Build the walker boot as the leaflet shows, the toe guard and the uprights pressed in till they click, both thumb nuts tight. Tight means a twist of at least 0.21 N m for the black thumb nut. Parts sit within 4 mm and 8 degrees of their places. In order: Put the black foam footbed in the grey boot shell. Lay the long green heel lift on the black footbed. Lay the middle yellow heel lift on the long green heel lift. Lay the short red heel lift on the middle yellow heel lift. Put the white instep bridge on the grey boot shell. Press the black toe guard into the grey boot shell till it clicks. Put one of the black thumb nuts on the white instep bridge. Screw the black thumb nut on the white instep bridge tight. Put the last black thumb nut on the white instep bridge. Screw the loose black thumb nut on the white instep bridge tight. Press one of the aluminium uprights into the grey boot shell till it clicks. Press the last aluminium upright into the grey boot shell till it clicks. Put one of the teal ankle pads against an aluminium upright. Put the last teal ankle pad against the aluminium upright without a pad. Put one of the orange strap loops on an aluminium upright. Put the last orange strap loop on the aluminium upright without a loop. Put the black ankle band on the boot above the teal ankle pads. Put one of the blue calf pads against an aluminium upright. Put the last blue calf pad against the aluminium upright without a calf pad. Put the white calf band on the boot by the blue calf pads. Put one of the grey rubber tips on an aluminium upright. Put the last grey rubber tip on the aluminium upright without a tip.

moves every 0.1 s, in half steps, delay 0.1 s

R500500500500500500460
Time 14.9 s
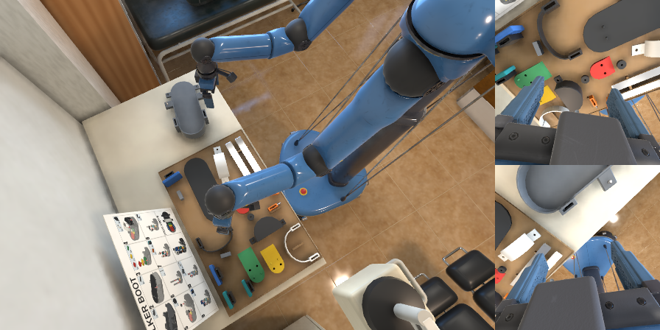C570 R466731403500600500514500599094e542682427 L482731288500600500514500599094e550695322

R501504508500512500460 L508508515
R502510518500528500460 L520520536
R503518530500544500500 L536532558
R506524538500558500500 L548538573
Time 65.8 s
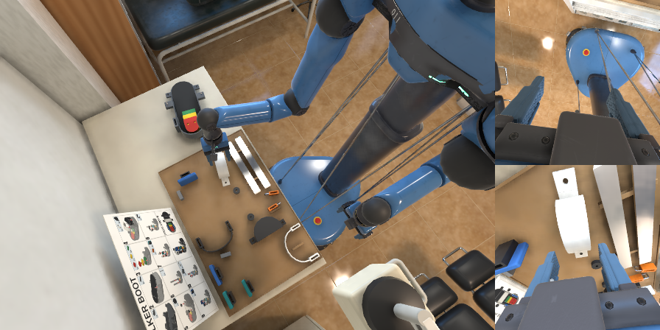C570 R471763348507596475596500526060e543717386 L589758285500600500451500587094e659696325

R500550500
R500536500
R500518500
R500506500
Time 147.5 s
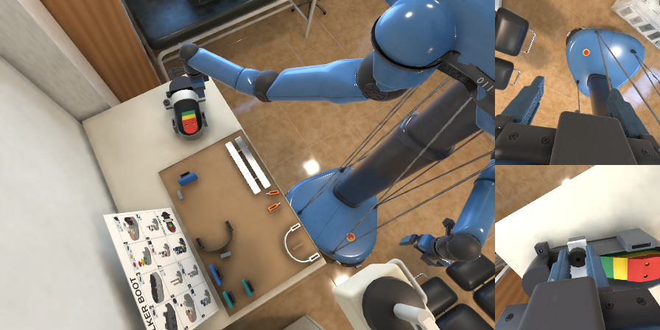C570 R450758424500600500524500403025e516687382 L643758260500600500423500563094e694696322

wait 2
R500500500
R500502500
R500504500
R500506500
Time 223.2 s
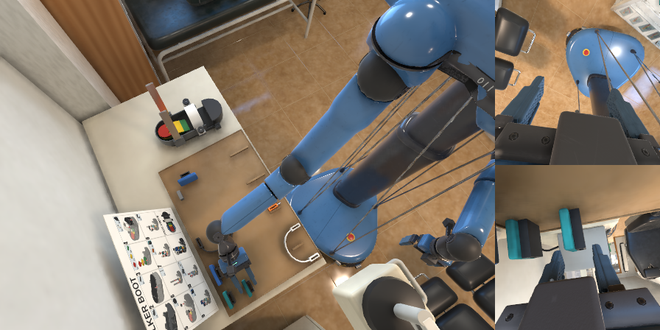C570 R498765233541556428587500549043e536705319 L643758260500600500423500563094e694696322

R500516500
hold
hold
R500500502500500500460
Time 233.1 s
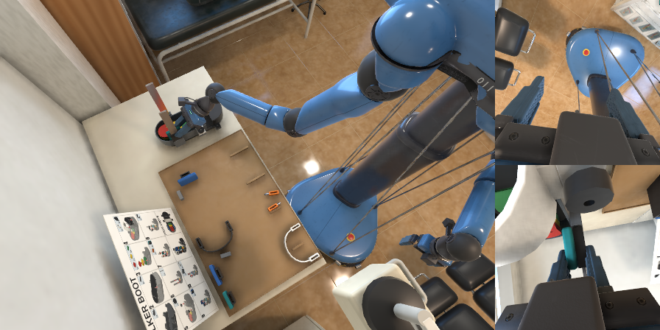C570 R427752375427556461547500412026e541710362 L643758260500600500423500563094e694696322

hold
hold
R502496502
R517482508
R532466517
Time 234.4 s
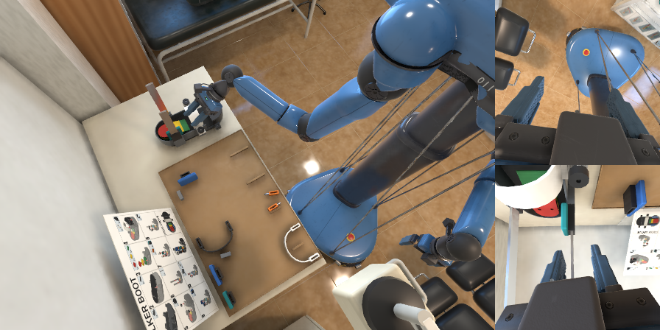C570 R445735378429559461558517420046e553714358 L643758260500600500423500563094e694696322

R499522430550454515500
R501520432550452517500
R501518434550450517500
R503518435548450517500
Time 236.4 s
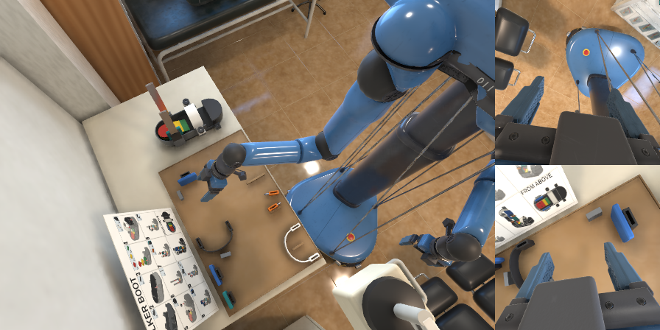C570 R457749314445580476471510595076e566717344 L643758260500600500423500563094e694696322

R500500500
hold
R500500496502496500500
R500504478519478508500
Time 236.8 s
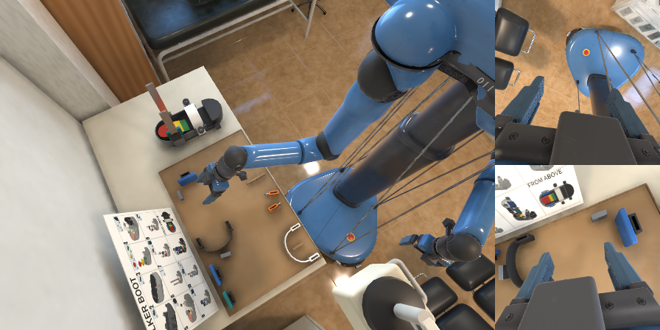C570 R458749313445580475467506594076e566717344 L643758260500600500423500563094e694696322

R498506458534458515500
R494508446540448518500
R492508443542446520500
R492506441542446520500
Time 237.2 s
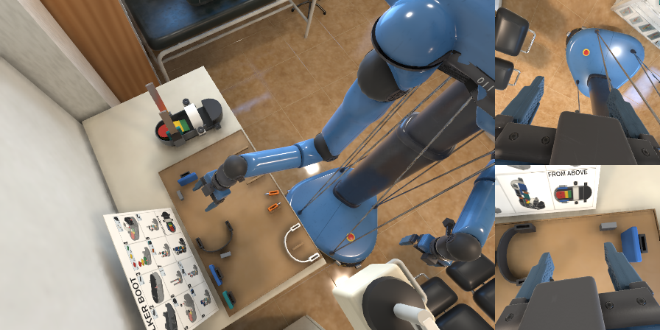C570 R457750305444580478443483580076e564717342 L643758260500600500423500563094e694696322

R492504441540446520500
R495504438540446520500
R499504438540446520500
R501502436542446520500
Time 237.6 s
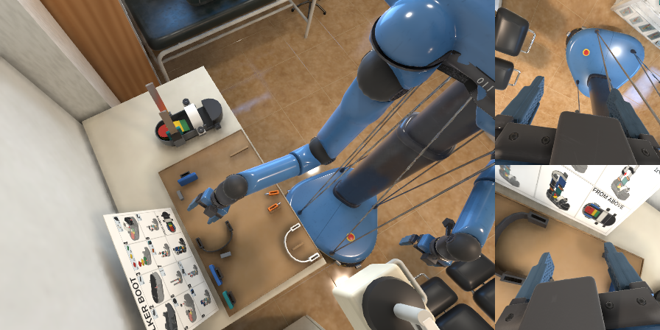C570 R455752292441578479422452541076e561716339 L643758260500600500423500563094e694696322

R503500433543446522500
R505498431541446522500
R509500431541448522500
R511498430541448522500
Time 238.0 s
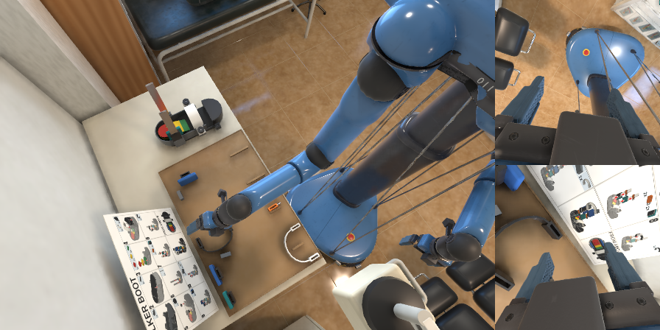C570 R456752277437575479425434489076e558716334 L643758260500600500423500563094e694696322

R515496430541448522500
R518496428541448524500
R520494427541448524500
R524494427541448524500
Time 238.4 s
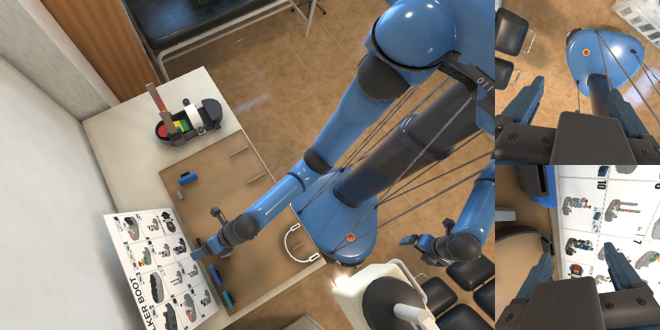C570 R459751261433571476452435442076e556714329 L643758260500600500423500563094e694696322

R526492425541448526500
R530492424541448528500
R534492426539448528500
R538490426539450528500
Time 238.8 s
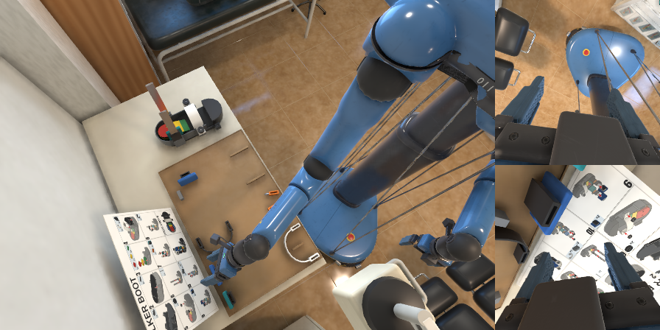C570 R465750244430565471493454412076e556713323 L643758260500600500423500563094e694696322

R541492427539452528500
R541500431535456526500
R538512442531462525500
R528532457524472518500
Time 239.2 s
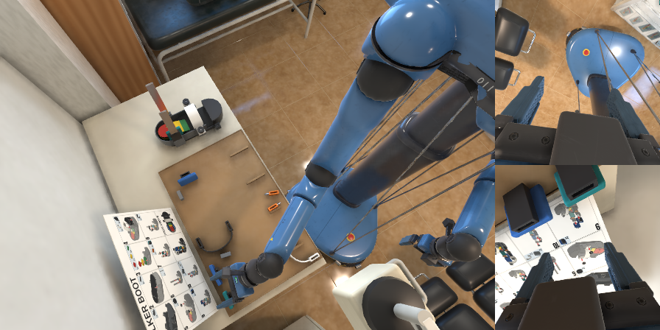C570 R474749228429560464534484407076e557712318 L643758260500600500423500563094e694696322

R517544472513480511500
R511544487505490506500
R504534498
R500518500500500500500
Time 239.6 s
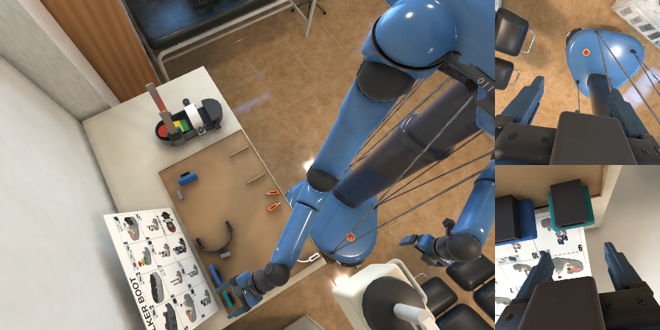C570 R478757221429557460549500413076e557711314 L643758260500600500423500563094e694696322

hold
hold
R500522502
R500544502
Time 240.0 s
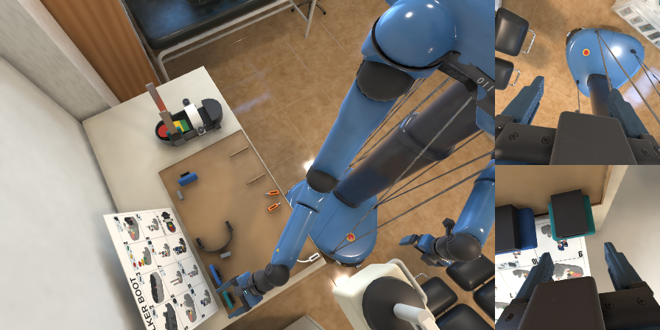C570 R478760221429557460549500413076e557710314 L643758260500600500423500563094e694696322

R502550500
R502548500
R500532500
R500514500
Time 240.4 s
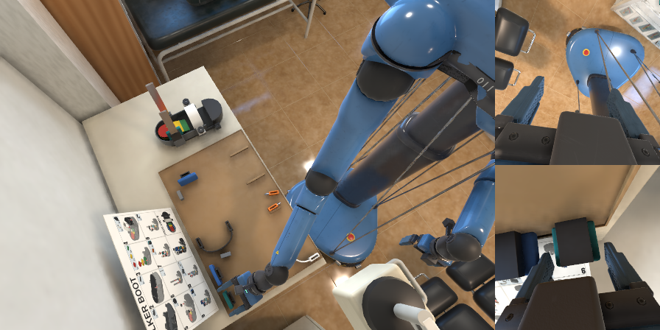C570 R478770221429557460549500413076e555709311 L643758260500600500423500563094e694696322

hold
hold
R500500502500500500460
R500500500500500500460
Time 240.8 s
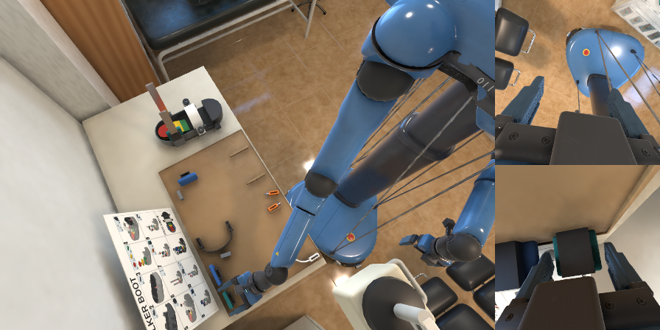C570 R478772221429557460549500413076e555708310 L643758260500600500423500563094e694696322

R500500500500500500460
hold
hold
R500500500500500500460
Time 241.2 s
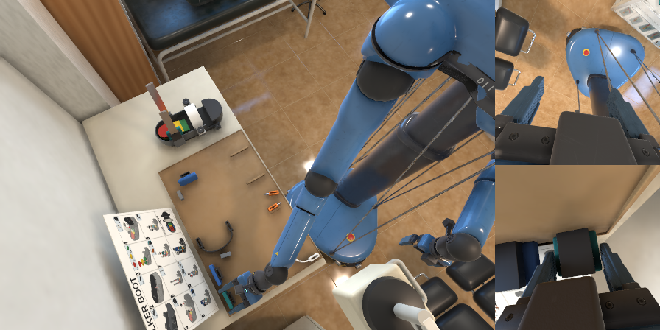C570 R478772221429557460549500413063e555708310 L643758260500600500423500563094e694696322

R500498500500500500490
R500486500500500500490
R500472500500500500490
R500458500
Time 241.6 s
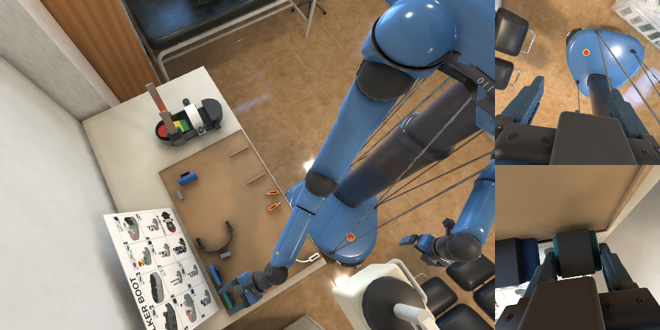C570 R478771221429557460549500413062e555709311 L643758260500600500423500563094e694696322

R500450500
R500456500
R500470500
R500484500
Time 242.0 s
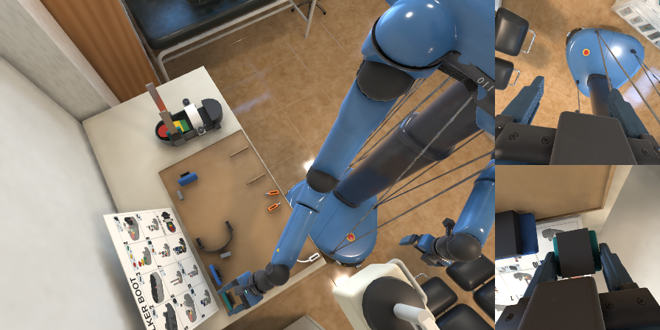C570 R478761221429557460549500413062e557710314 L643758260500600500423500563094e694696322

hold
hold
R509484523
R522466552500502502500
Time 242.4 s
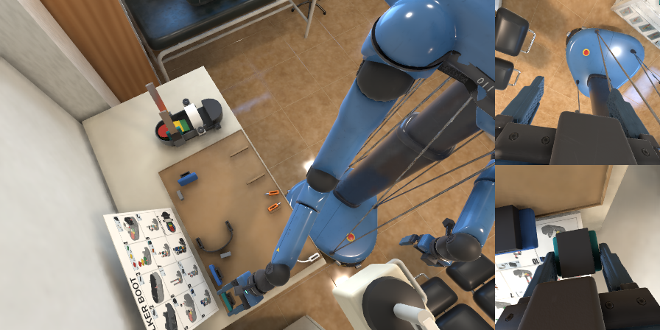C570 R479759222429557460549500413062e557710314 L643758260500600500423500563094e694696322

R532456575
R539446586500502502500
R544440592
R548436591500502500500
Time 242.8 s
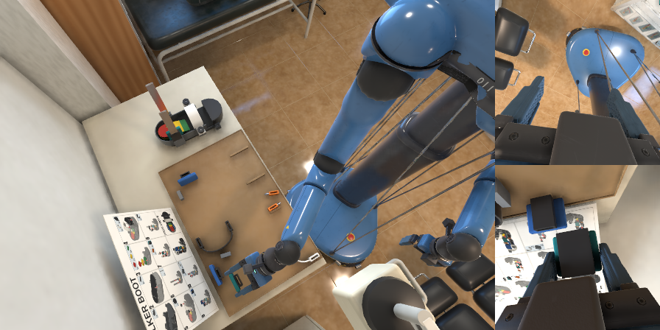C570 R486749239428557460548500412062e565716330 L643758260500600500423500563094e694696322

R548434591
R550432589500500500500
R549432585
R544438578500498500500
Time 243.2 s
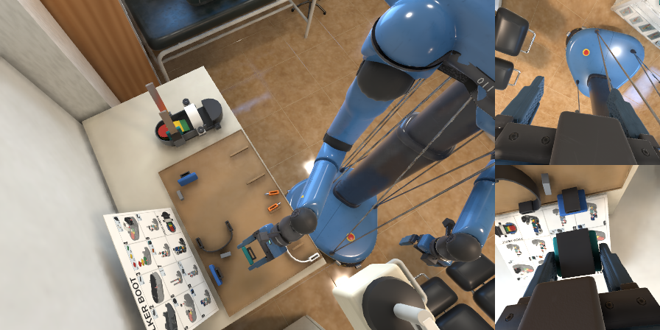C570 R497734258428557460548500412062e575717349 L643758260500600500423500563094e694696322

R534452557500498498500
R522470536
R510486515502500500500
hold
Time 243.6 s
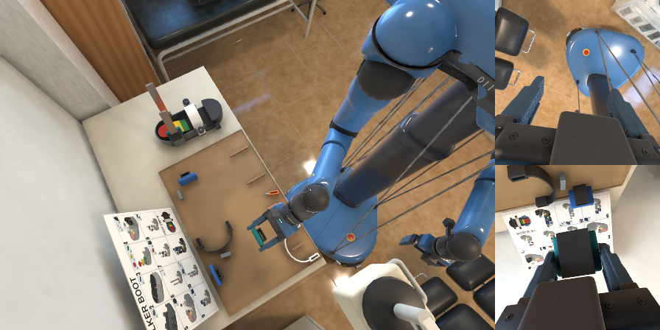C570 R504725270429557460549500413062e581716360 L643758260500600500423500563094e694696322

hold
hold
hold
B499495496
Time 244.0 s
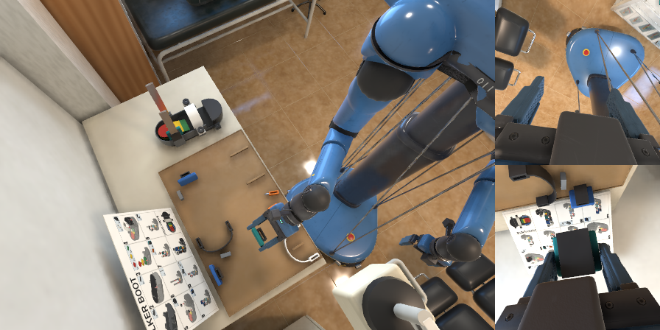C570 R504724269429558460549500413062e581716360 L643758260500600500423500563094e694696322

B498488490
B497479483
B497471476
B495464470
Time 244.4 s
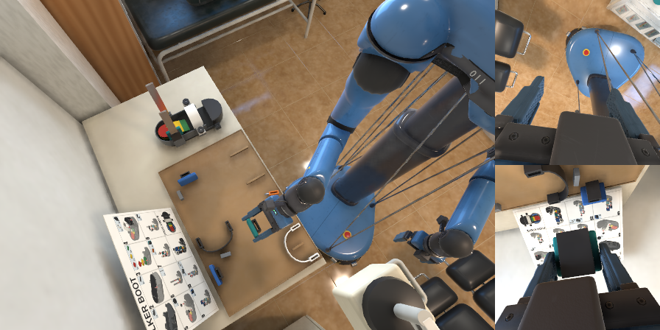C570 R498724279427557463546501411062e579716365 L637758264500600500425499566094e690696324

B494459466
R498500504 B493455462
B492452459
B492451458
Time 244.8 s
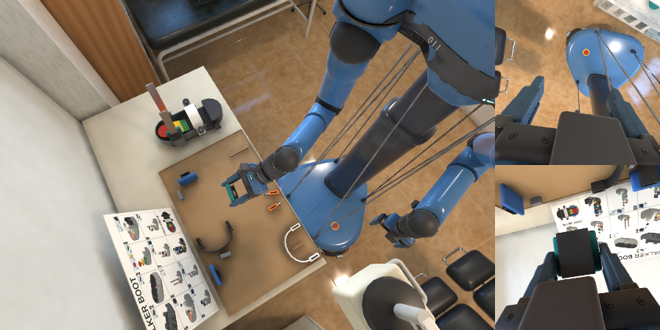C570 R480725308424558471536500407062e571716383 L617758278500600500433500574094e678696331

B492451459
B493453460
B493456463
B494461467
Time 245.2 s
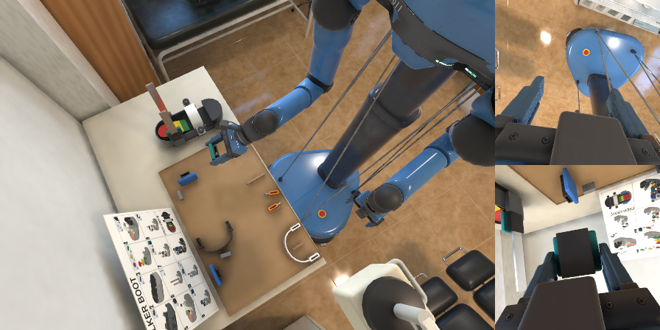C570 R465725344421558481524500403062e565716407 L597758297500600500443500582094e664696341

B495467472
B497474478
B498482485
B499490492
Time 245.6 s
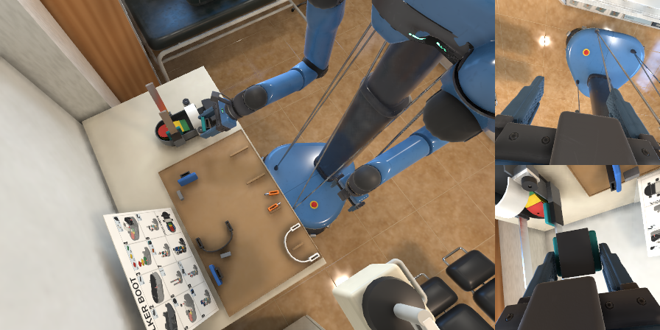C570 R458725367419558487516500401062e562716424 L585758310500600500449500586094e655696349

B500496497
B500495500
B501489501
B501482500
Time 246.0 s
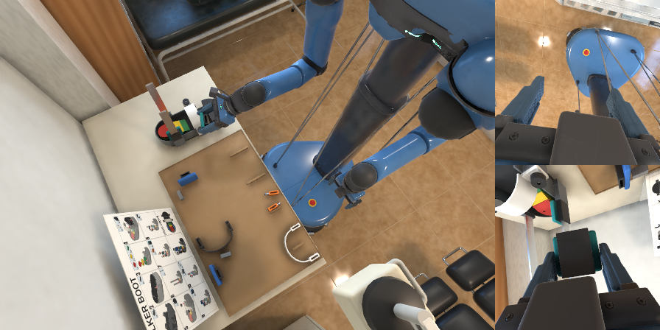C570 R457724370419557488515501401062e562716427 L584758312500600500450500587094e653696352

B502476500
B502470500
B503465500
B503461500
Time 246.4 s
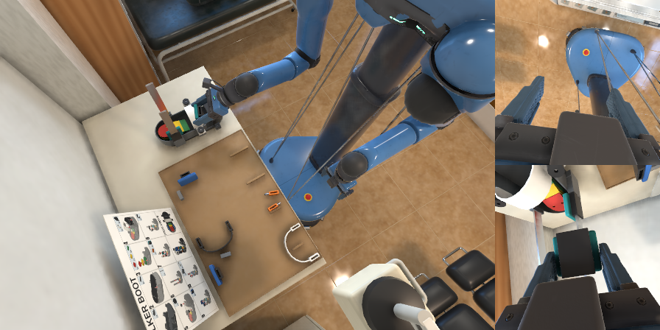C570 R450725380419558488515500401062e556716436 L577758322500600500450500587094e647696360

B503457500
B503452500
B503449500
B504446500
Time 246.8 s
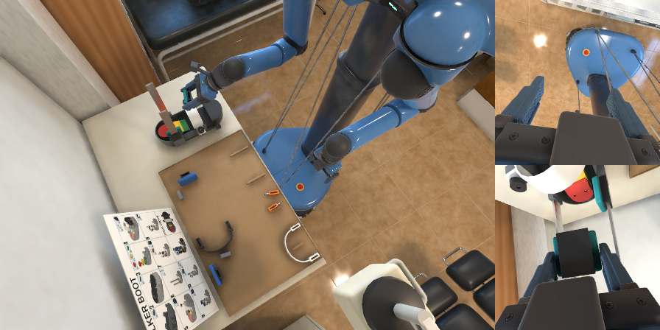C570 R439724396419557488515500401062e545716452 L566758338500600500450500587094e637696376

B504444499
B504442499
B504441500
B504441500
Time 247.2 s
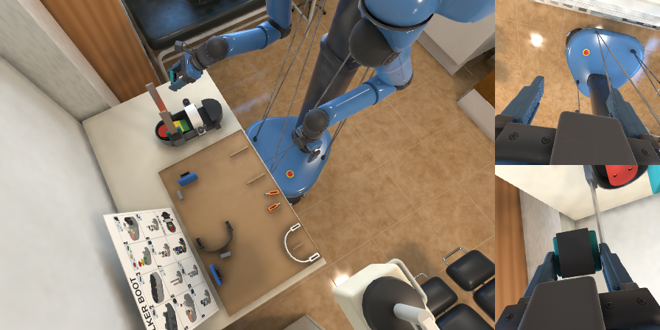C570 R425725418419558488515500401062e531716472 L552758360500600500450500587094e623696397

B504441500
B504442500
B504444500
B504447500
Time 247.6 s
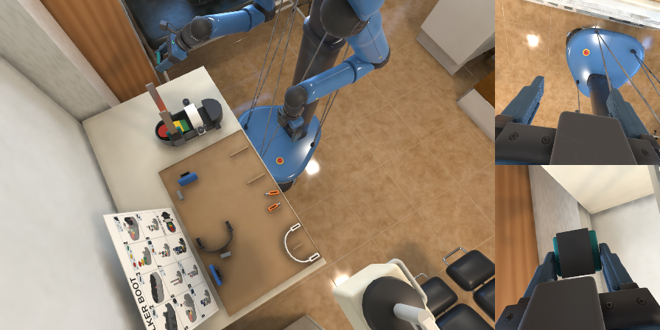C570 R410725440419558488515500401062e517716494 L537758382500600500450500587094e608696419

B504449500
B504452500
B503456500
B502461500
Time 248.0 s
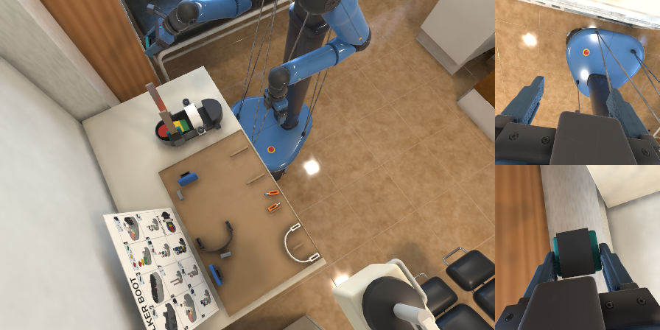C570 R398725458419558488515500401062e504716513 L525758400500600500450500587094e596696437

B502466500
B502471500
B502476500
B501482499
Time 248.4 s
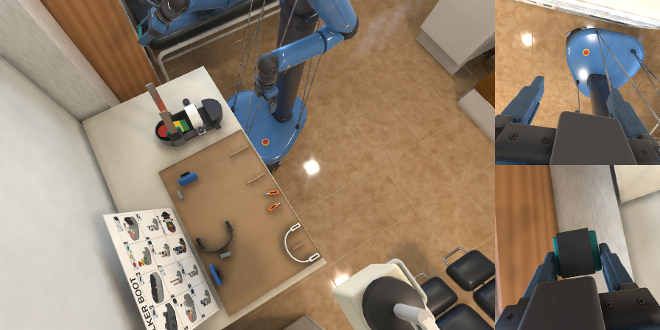C570 R390725471419558488515500401062e495716526 L517758412500600500450500587094e587696451

B501489499
B501495500
hold
hold
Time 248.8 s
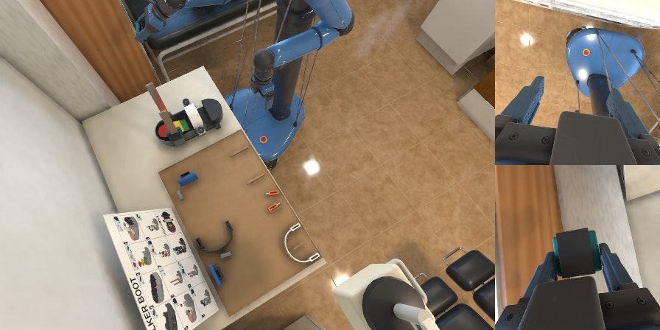C570 R387725474419558488515500401062e492716531 L514758416500600500450500587094e584696455

hold
hold
hold
R497498492485508496500
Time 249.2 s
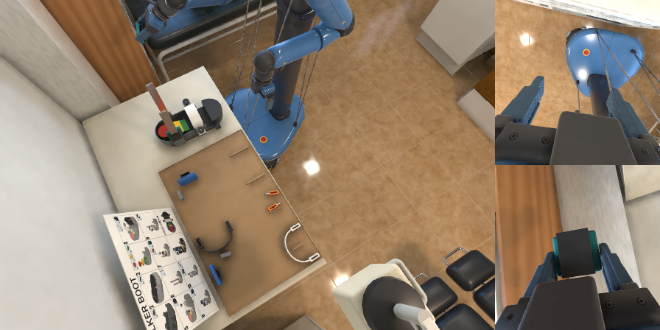C570 R388724474419558488515500401062e492716531 L514758415500600500450500587094e584696455

R494494479471518489500
R492492467460524484500
R492490461452528479500
R491488457445532476500
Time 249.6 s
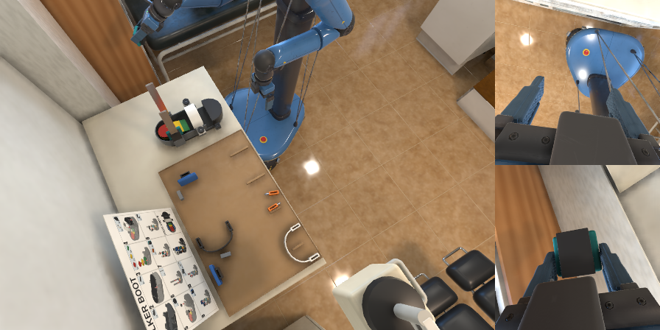C570 R386723469423562485499475403062e488717527 L514758415500600500450500587094e584696455

R493486456445534476500
R495482454447536473500
R497478452447536471500
R497476452446536470500
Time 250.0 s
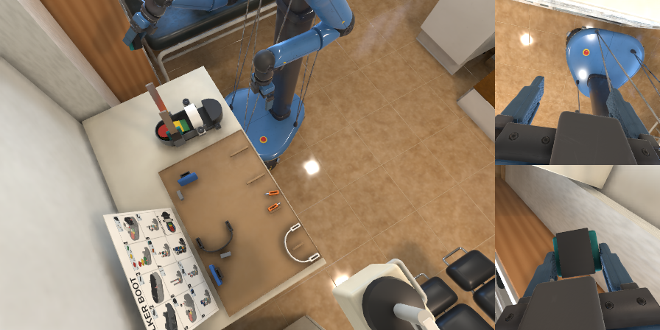C570 R385720460429568478471445422062e480718520 L514758415500600500450500587094e584696455

R499474452448536469500
R501470452450536467500
R503468449450538465500
R505464451452538463500
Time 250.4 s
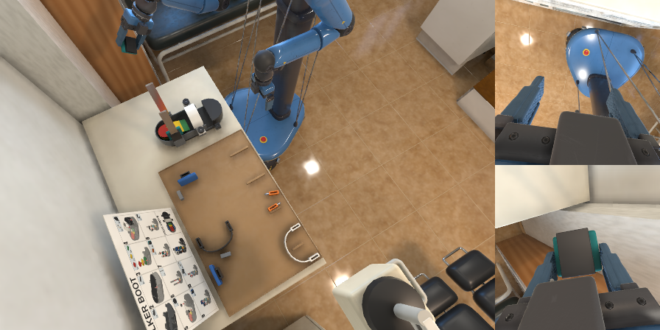C570 R385714448440573468435432466062e470717511 L514758415500600500450500587094e584696455

R507460453456538462500
R509458453458538460500
R513456452459538458500
R515450454461538456500
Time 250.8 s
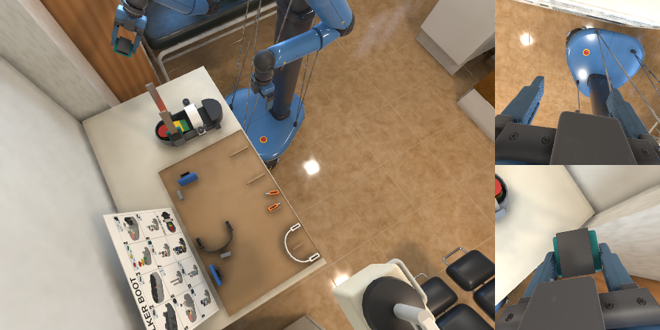C570 R387705437452577458414451510062e460714503 L514758415500600500450500587094e584696455

R515448456463538454500
R518450460465538451500
R518454462469540451500
R518466460472540449500
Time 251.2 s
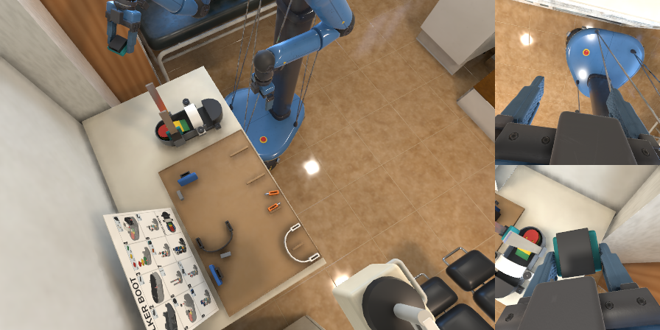C570 R390694428466579449411491545062e451709494 L514758415500600500450500587094e584696455

R518482458474540446500
R518498458476540446500
R518508458478538446500
R518514460482538444500
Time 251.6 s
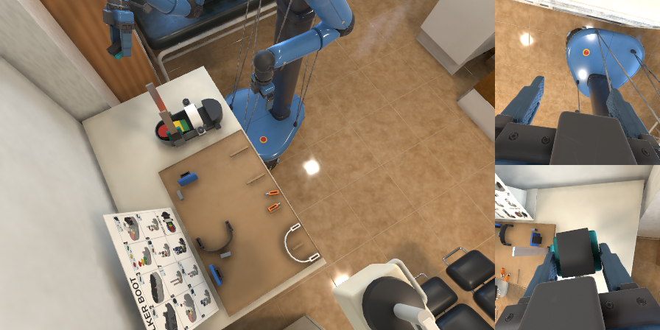C570 R394691418481579442434534567062e445705488 L514758415500600500450500587094e584696455

R518514460484540443500
R518514462486540443500
R518512464490538443500
R518510466492538441500
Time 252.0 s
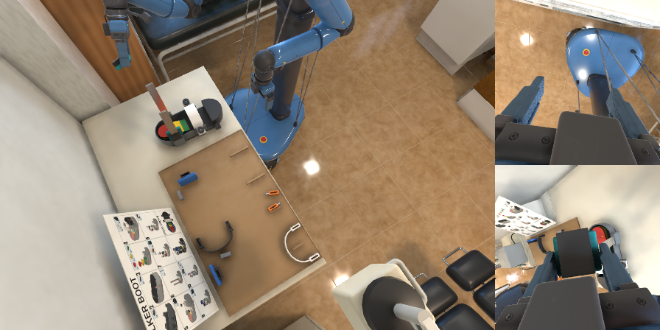C570 R398695409498577436478562576062e443703487 L514758415500600500450500587094e584696455

R519510468494538440500
R519508470498536440500
R519506470500536440500
R519504472502536439500
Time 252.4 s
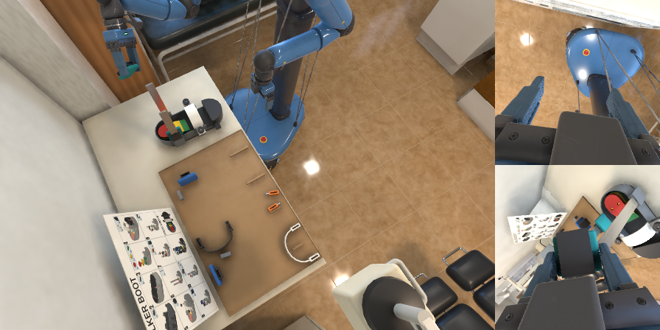C570 R403697402514572432529562573062e442702485 L514758415500600500450500587094e584696455

R519504474504534439500
R517502474506534439500
R518502476510534439500
R516500476510532441500
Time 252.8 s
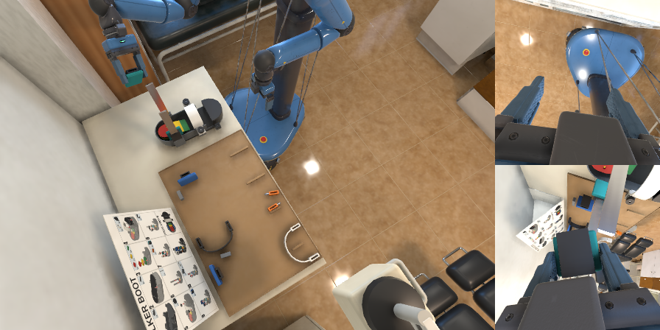C570 R407698396528565430571535561062e441701484 L514758415500600500450500587094e584696455

R514498480508528447500
R511498487508520459500
R507500491505512475500
R504500496503506488500
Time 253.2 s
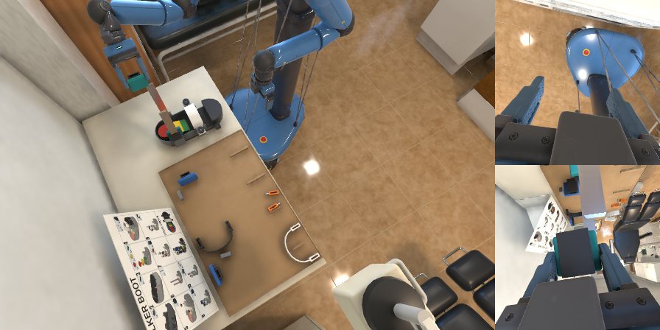C570 R409698392537558428588502547062e440700483 L514758415500600500450500587094e584696455

hold
hold
R513504511
R524508522
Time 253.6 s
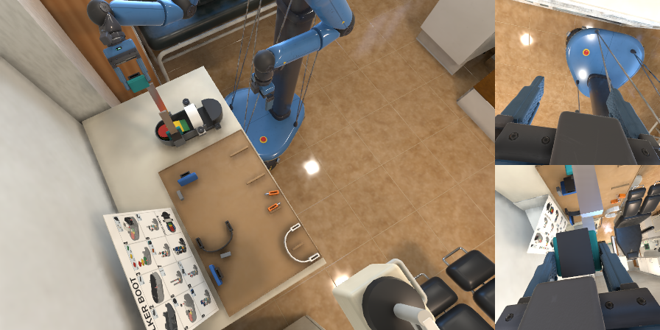C570 R410698392538557428589499546062e440700483 L514758415500600500450500587094e584696455

R526510521500498502500
R522508518
R513504511
hold
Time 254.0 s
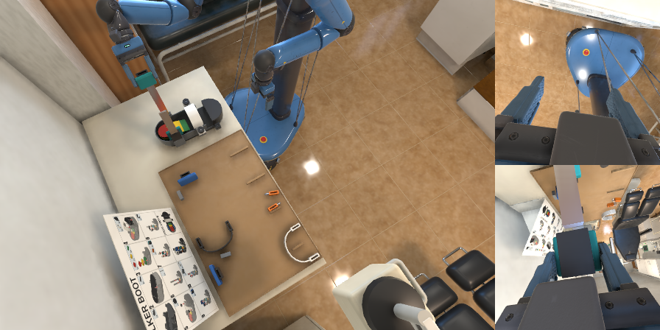C570 R415700396538558428589500546062e444703486 L514758415500600500450500587094e584696455

hold
hold
R500500500
R502502500
